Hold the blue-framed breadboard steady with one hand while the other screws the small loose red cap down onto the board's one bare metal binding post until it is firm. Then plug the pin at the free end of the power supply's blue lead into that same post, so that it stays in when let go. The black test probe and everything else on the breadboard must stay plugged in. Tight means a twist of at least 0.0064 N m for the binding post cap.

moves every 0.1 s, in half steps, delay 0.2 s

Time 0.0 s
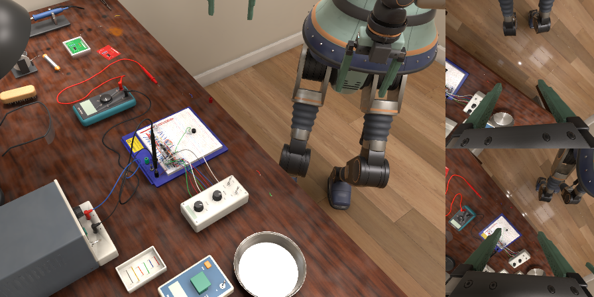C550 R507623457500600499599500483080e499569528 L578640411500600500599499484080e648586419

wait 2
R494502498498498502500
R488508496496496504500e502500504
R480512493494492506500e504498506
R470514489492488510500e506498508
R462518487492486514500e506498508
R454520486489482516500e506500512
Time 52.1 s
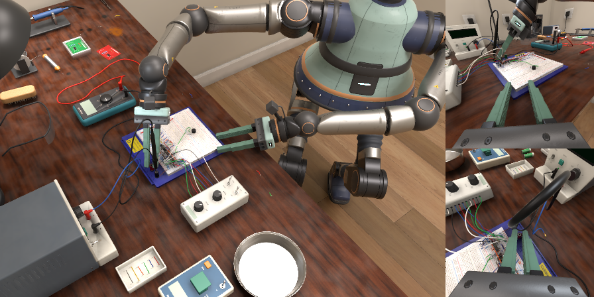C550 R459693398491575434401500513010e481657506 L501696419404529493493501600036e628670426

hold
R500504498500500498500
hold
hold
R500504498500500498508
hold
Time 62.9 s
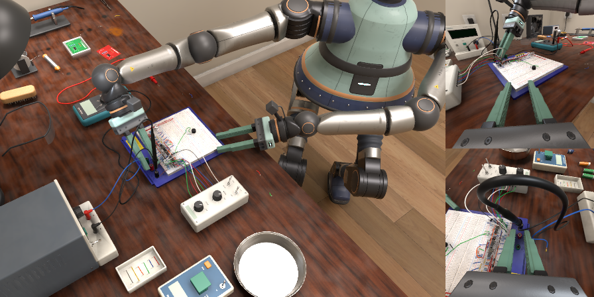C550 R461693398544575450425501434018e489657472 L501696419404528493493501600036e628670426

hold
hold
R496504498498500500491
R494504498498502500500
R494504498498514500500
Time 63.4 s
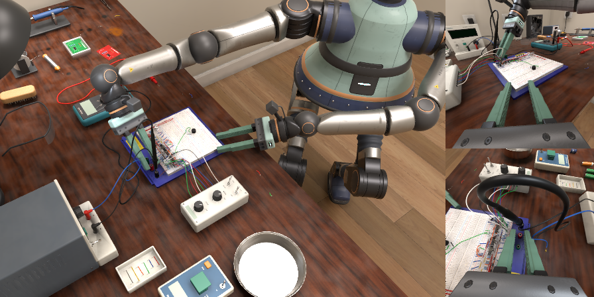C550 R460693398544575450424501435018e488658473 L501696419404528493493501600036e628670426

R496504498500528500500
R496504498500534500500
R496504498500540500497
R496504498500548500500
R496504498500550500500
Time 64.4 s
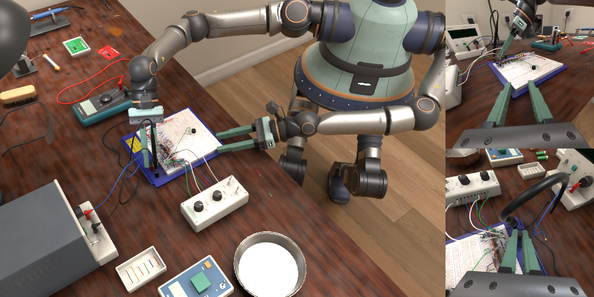C550 R459693398502575434400499496009e481659505 L501696419404529493493501600036e628670426

R498504500500528498500
hold
hold
hold
R500504498500500498509
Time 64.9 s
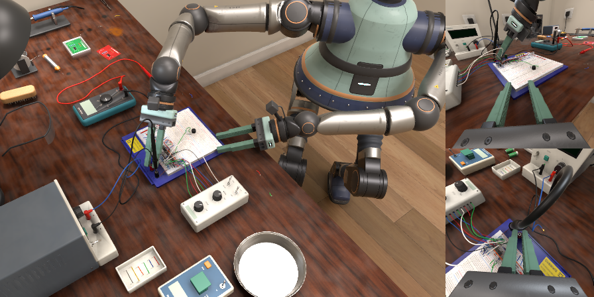C550 R459693398485574435402499522009e481658506 L501696419404529493493501600036e628670426

hold
hold
R498502500
R498502500500486500500
R500502498500460498500
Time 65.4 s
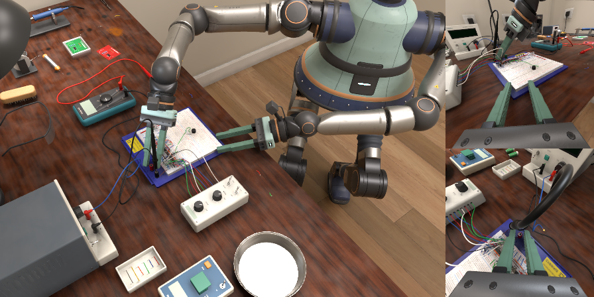C550 R459693398485574435402500522018e481658506 L501696419404528493493501600036e628670426

R500504498500444498500
R500504498500440498500
R500502498502440500500
R500502498502438502500
R500504500500444500500
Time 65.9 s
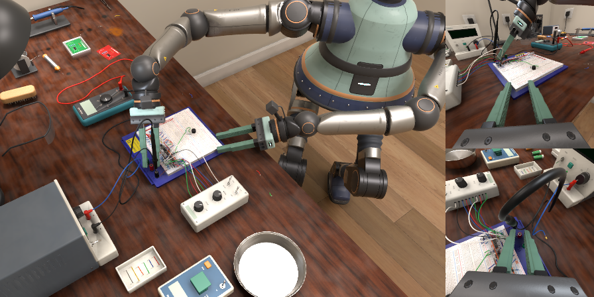C550 R459693398514574435402501480018e482663498 L501696419404529493493501600036e628670426

R500504500500456500500
R498504500502466502500
R498504500502468502500
R500504500502478500500
hold
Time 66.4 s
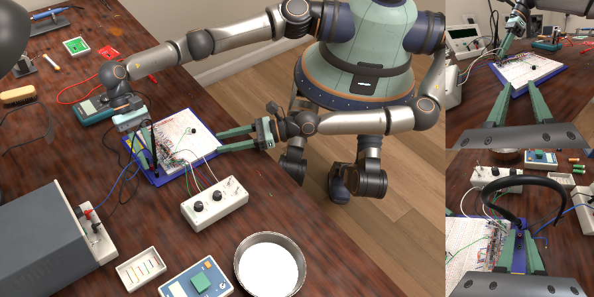C550 R460692398540574447420501440018e487660476 L501696419404528493493501600036e628670426

hold
R496506500500500500500
hold
hold
R496502498500500500491
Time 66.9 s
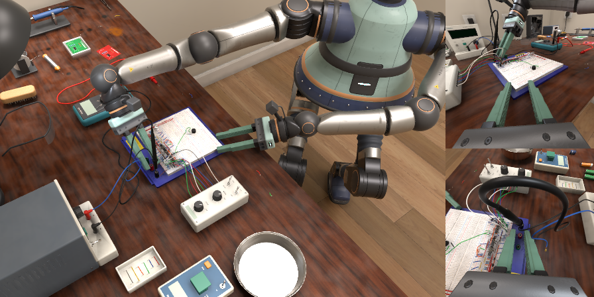C550 R460693398544574450424501434018e489658473 L501696419404528493493501600036e628670426

R494502496500504500500
R496504496500514500500
R496504498500526500497
R496504498500534500500
R496506498500540500500
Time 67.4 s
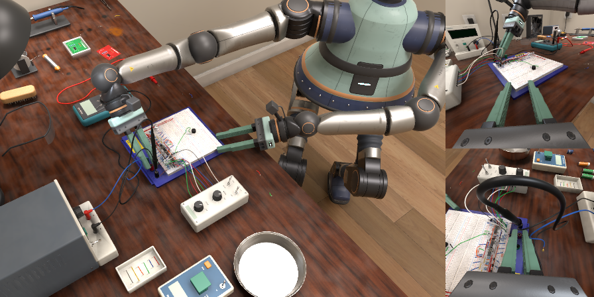C550 R460692398540575447420500440010e486662480 L501696419404529493493501600036e628670426

R496506498500546500500
R496506498500550500500
R498506498500552500500
R498506498500550500500
R498506498500548498500
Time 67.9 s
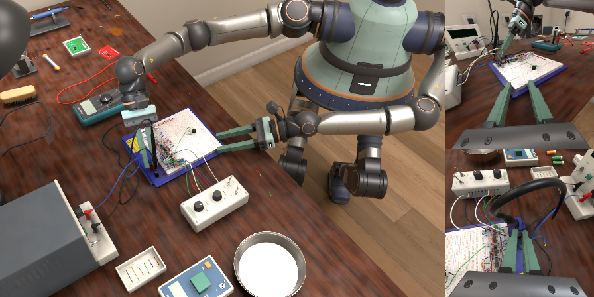C550 R459692398515575435403500477009e482662500 L501696419404529493493501600036e628670426

R498506498500548498500
R498504498500546498500
R500504498500528498500
hold
hold
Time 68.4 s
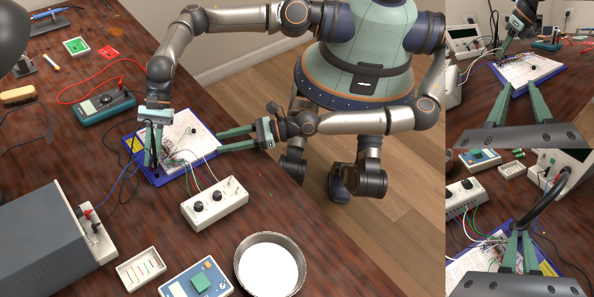C550 R459692398486574435402499520009e481658506 L501696419404529493493501600036e628670426

L504528496
R500504498500500498509
hold
hold
hold
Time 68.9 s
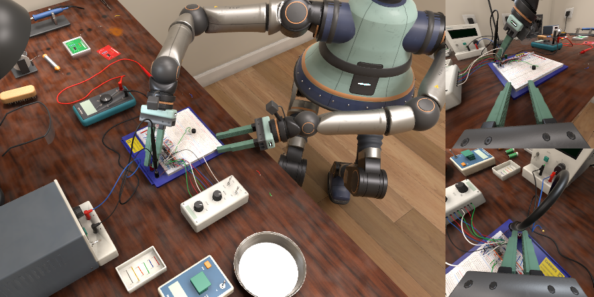C550 R459692397485574435402500522017e481658506 L501696419404529493493501600036e628670426

R498502500500494498500
R500504500500474498500
R502506500502452498500
R500506498502442498500
R500504498500438498500
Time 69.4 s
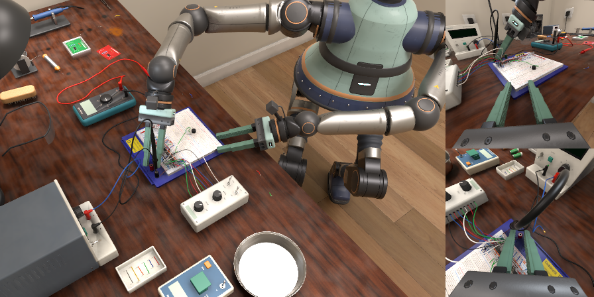C550 R459693398494575434400500509018e481659505 L501696419404529493493501600036e628670426

R500502498500436500500
R500502498500438502500
R502504498500450500500
R500504500502462500500
R496504502502466502500
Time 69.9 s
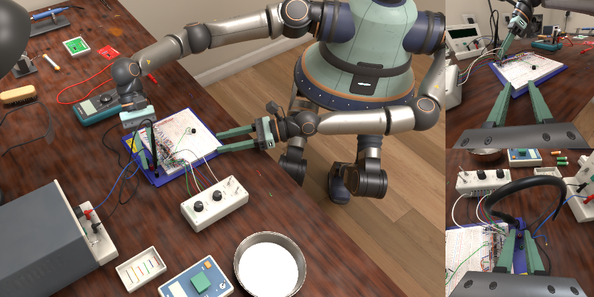C550 R460692397532574441411501454018e484664485 L501696419404529493493501600036e628670426

R498504502502472502500
R500504500500486500500
hold
hold
hold
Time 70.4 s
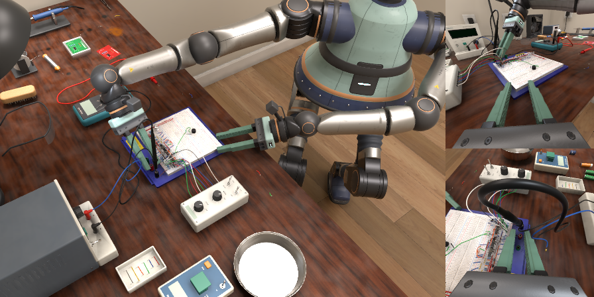C550 R461693398545574450425501434018e489658472 L501696419404529493493501600036e628670426

hold
R494504500500500500491
R492504498500502502500
R494504496500514502500
R496504498500526500497
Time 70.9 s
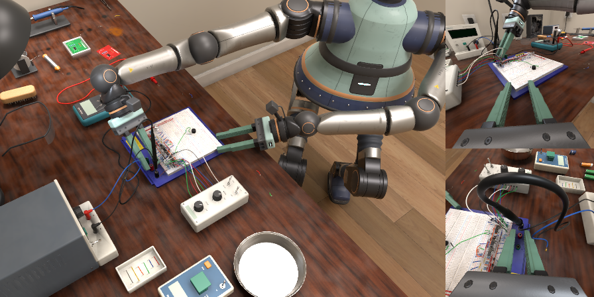C550 R460693398544574450424501435011e489658472 L501696419404529493493501600036e628670426

R496504498500532500500
R496504498500540500500
R496504498500548500500
R496504498500550500500
R496504498500548500500
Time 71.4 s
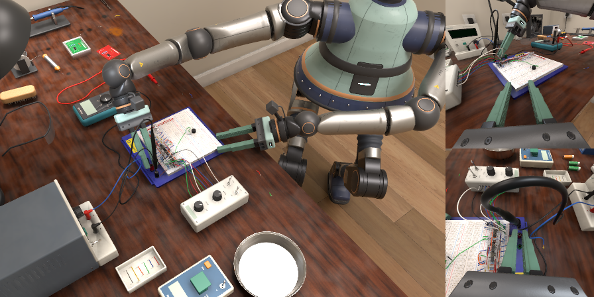C550 R460693398527575440409500459009e483664492 L501696419404529493493501600036e628670426

R496504498500548500500
R496504498500548498500
R498504498498550498500
R498504500498548500500
R498504500500530498500
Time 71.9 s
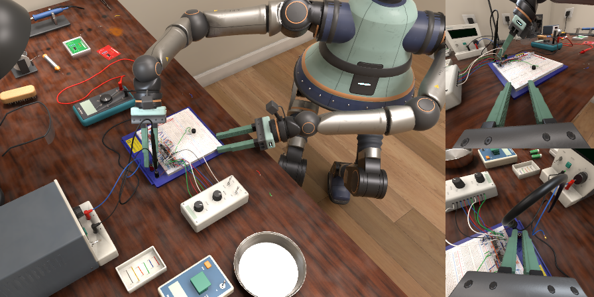C550 R459693398497575434400500504009e481659505 L501696419404529493493501600036e628670426

hold
hold
hold
hold
hold
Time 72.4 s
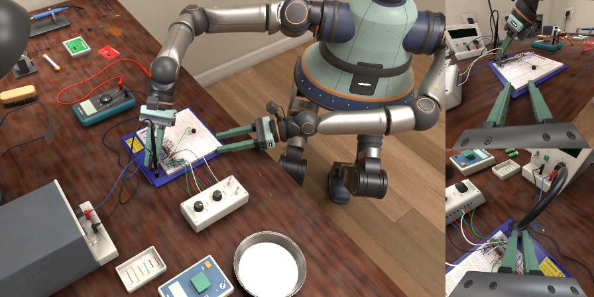C550 R459693398486575435402500522009e481658506 L501696419404529493493501600036e628670426

R500504500
hold
hold
R500504500500500500509
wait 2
R498502498
R500502498500488500500
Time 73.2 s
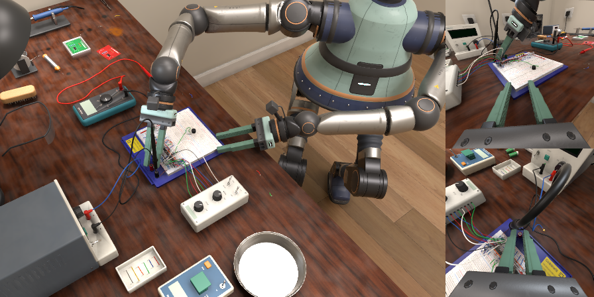C550 R459693398486574435402500522018e481658506 L501696419404529493493501600036e628670426

R500502498500464500500
R500504498502446500500
R500504498502440500500
R502502498500438500500
R500502498500438500500
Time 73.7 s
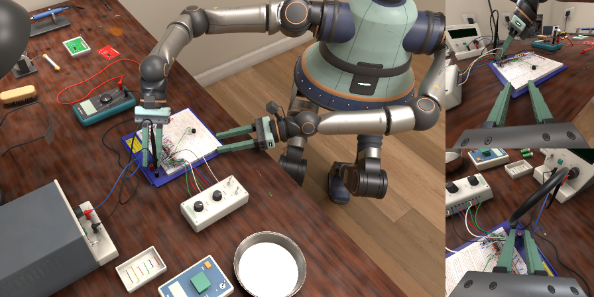C550 R460693398505575434400500493018e481661502 L501696419404529493493501600036e628670426

R500504498500442500500
R500504498500454500500
R498504500502460502500
R498504500502466502500
R500502500502480500500
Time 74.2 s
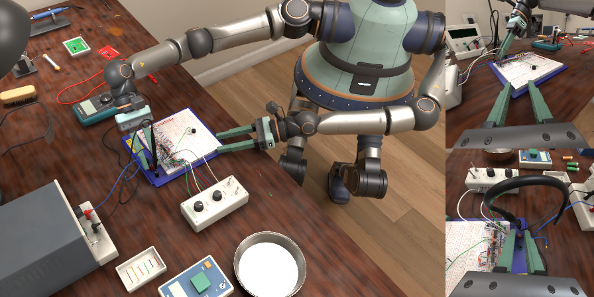C550 R460693398537574444416500445018e486663480 L501696419404529493493501600036e628670426

hold
hold
R496504500500500500500
hold
R498504498
